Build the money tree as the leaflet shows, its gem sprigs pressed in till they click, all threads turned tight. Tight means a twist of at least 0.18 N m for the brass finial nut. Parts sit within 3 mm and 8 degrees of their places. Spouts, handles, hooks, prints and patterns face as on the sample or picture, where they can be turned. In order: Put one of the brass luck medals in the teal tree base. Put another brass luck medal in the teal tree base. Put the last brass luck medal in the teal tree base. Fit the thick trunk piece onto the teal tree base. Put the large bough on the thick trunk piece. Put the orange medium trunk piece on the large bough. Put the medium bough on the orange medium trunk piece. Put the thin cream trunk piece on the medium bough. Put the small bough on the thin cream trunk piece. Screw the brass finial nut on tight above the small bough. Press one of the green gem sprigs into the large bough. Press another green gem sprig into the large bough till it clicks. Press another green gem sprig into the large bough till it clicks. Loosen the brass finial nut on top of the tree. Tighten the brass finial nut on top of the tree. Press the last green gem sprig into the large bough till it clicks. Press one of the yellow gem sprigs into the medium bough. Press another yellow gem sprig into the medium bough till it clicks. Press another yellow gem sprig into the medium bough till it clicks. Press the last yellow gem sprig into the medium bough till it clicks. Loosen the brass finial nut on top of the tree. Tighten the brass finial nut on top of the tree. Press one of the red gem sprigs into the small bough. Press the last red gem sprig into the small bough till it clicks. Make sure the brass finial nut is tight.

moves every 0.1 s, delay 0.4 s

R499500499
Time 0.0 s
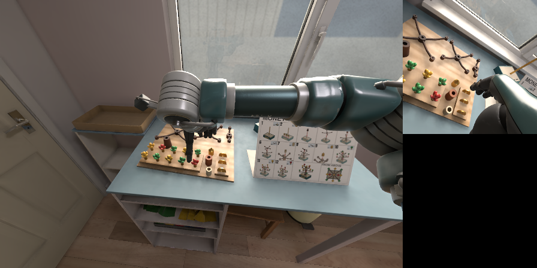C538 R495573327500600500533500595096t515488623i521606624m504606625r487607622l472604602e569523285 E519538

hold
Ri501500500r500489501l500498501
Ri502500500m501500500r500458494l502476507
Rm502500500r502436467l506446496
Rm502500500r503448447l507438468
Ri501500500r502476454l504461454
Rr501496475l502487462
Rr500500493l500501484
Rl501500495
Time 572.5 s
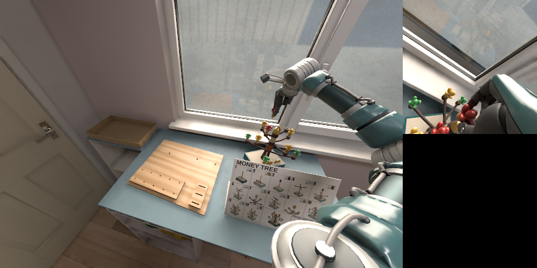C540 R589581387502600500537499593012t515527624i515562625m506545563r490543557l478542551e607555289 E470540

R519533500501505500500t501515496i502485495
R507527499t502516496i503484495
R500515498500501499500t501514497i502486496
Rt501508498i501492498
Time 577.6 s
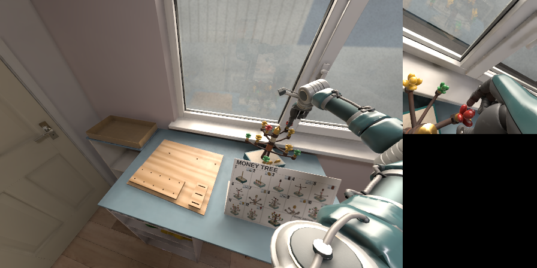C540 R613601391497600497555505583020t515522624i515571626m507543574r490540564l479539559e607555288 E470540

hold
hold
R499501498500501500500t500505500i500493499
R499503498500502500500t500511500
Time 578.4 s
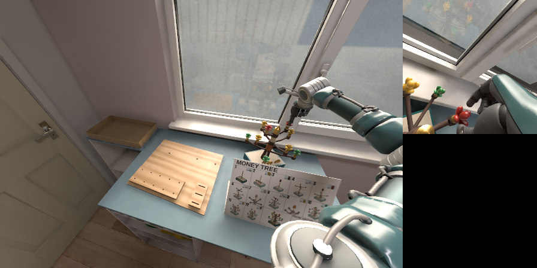C540 R612598391500600500556500583017t515524624i515568626m507543574r490540566l479539560e608554286 E470540

R499505498t500508498i501494498m500500499r500500499l500500499
R499506498t501516495i502486495m500500497r500500497l500500497
R499508498t502522492i503480492l501500497
R499509498t503522492i504479492m500500497r500500497
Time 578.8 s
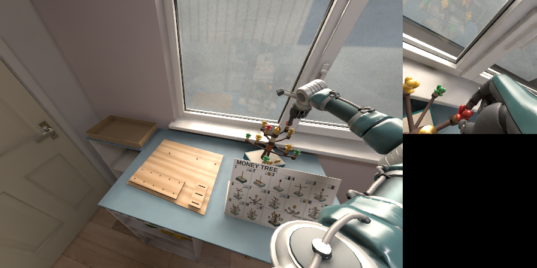C540 R612600391500600500558500582007t515531624i515563625m507543574r490540566l479539560e608554287 E470540

R499509499t503522492i504478492m500500497r500500497l501501497
R499509499t503521492m500500497
R499509499499500500500i503479492m500500497r500500497
Rt502519493i503480492m500500497r500500497l500500498
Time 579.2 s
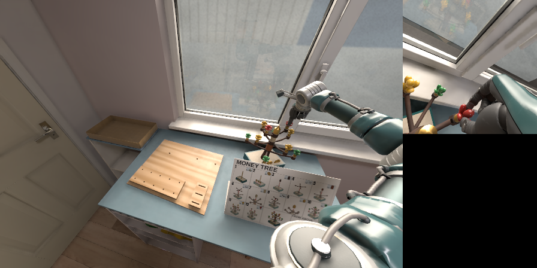C540 R613601391500600501558499582003t515535623i515562625m507543571r490540563l479539557e608554287 E470540

Rt502517494i502481493m500500497l500500498
Rt502519493i502479492m500500497r500501497l500500498
R498510499t503526489i504473488m500500497l500501498
R499512498m500501498
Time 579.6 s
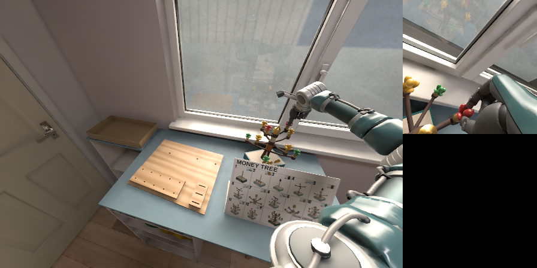C540 R613601392500600502558498581002t516536623i517562625m507543568r490540560l479540555e609554288 E470540

R499513497r500501499
R499515497m500501499l500501499
R499517498
R499518498t503524490i505474489r499501499
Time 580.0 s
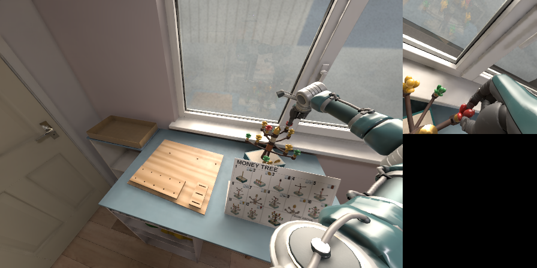C540 R613601392500600502558498582002t515536623i515562625m507544564r490541557l479541552e609554288 E470540

hold
hold
hold
R499515498497495500500
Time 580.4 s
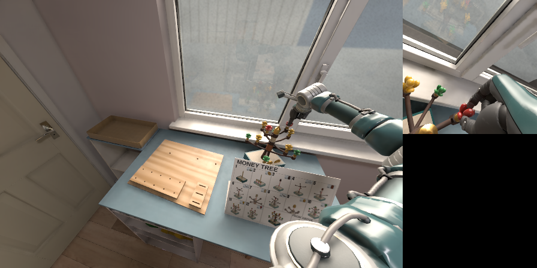C540 R614601392500600503558497581002t516536623i515563625m507545563r490542556l478542551e610554288 E470540

R499513498497490500500
R499511498497489499500
R499510497497489499500
hold
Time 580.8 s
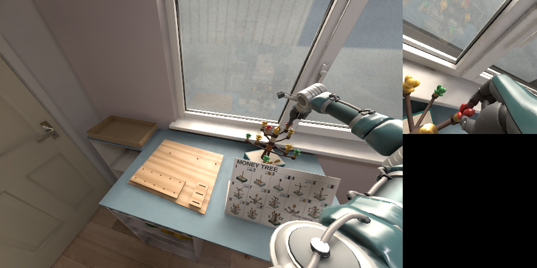C540 R614602392500600503557497582002t516536623i515563625m507545563r490542556l478542551e610554288 E470540

R498510498498497499500
Rt499522491i505475490r500501500
hold
R499510498498499500500
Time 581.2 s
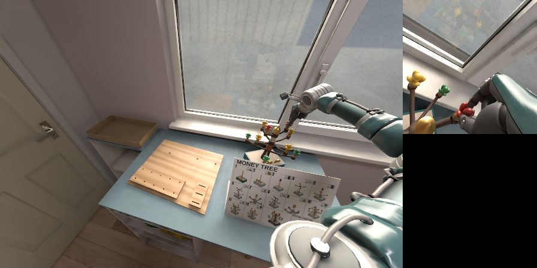C540 R614601391500600502544498590002t519536623i515562625m507545563r490542556l478542551e610552285 E470540

R499508497498497500500
R499507497498494499500
R499506496498493499500t499521491i505476490
R499504496499493500500
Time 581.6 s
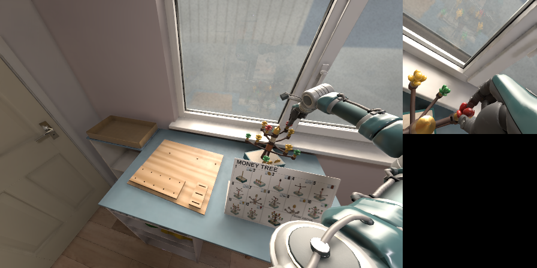C540 R613601391500600502543498590002t519536623i515562625m507545563r490543556l478542551e610552285 E470540

R497504497499495500500
Rt492528487i497469485
Rt491535481i495463479
Rt493537479i497461477
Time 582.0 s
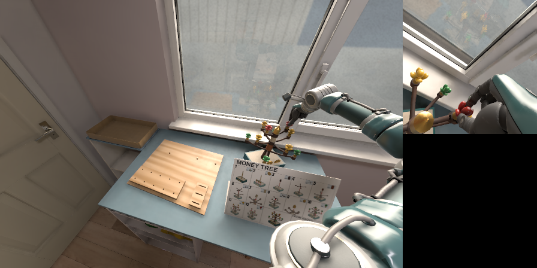C540 R614601390501600502537498593002t525537623i521563626m507545563r490543556l478542551e610552283 E470540

Rt498533482i504463480
R498504497499502500500t499529485i506466483
R499504497499506500500t498525488i505469486
R499504497499508500500t498522490i504473488
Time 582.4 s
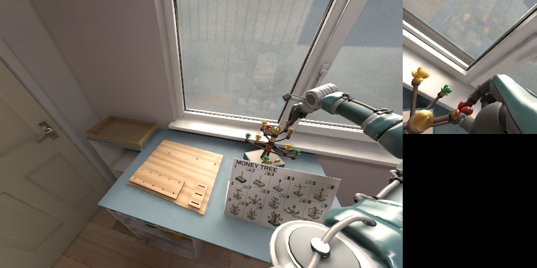C540 R613601390501600502535498594001t521538623i517563625m507545563r490543556l478542551e610551282 E470540

R500504496499507499500t499519492i504476490
R500504496498504499500t498517493i503478491
R499504497498502499500t498516494i502479492
Ri503478492
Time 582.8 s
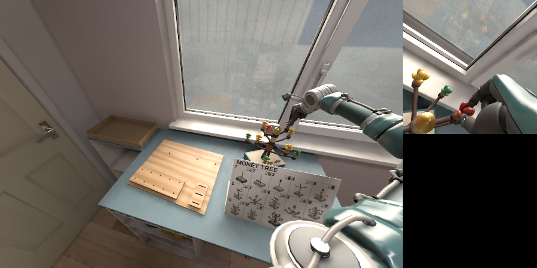C540 R613601390500600502539498592001t519538623i516563625m507545563r490543556l478542551e610551282 E470540

Rt499518493i503476491
Rt499520491i503474489
R501504496
R501503495
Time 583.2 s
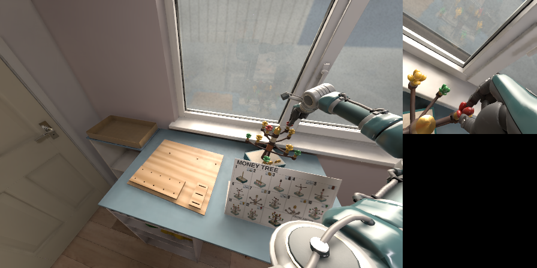C540 R614601390500600502545498589001t519538623i517564625m507545563r490543556l478542551e610551283 E470540

R503503494
R503502493
hold
R502502494
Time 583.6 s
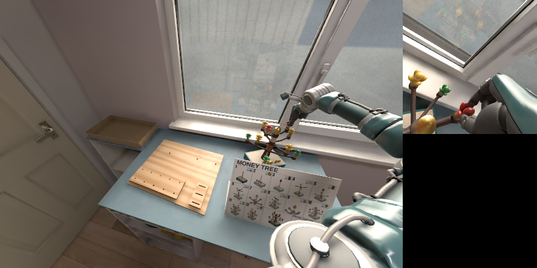C540 R613601390500600502544499590001t518538623i515564625m507545563r490543556l478542551e610552283 E470540

hold
hold
hold
hold
